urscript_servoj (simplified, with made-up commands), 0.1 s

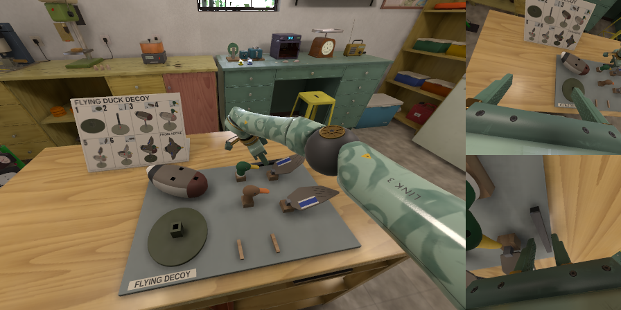R joints 98 4 -108 37 -140 111 -95, 668 -211 44, 3 -50 -86, 100 7 0, 30. L joints 72 119 -15 135 -87 87 5, 351 369 376, 66 -9 -75, -8 -100 5, 110. Torso joints 241. Base. Head -9 40. Camera 193 -13 485, 76 -12 -64, -16 -99 0
right: servoj([1.7125, 0.0612, -1.8804, 0.6383, -2.4475, 1.9425, -1.6586])
right: rq_move(185)
left: servoj([1.2639, 2.0693, -0.2657, 2.3555, -1.5224, 1.5109, 0.0910])
left: rq_move(0)
set_torso([0.241])
set_base([0.000, 0.000, 0.0000])
set_head([-0.1565, 0.6967])

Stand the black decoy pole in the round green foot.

right: servoj([1.6892, 0.0568, -1.8775, 0.6094, -2.4467, 1.9126, -1.6603])
set_base([0.000, 0.000, -0.0001])
set_head([-0.1536, 0.6977])
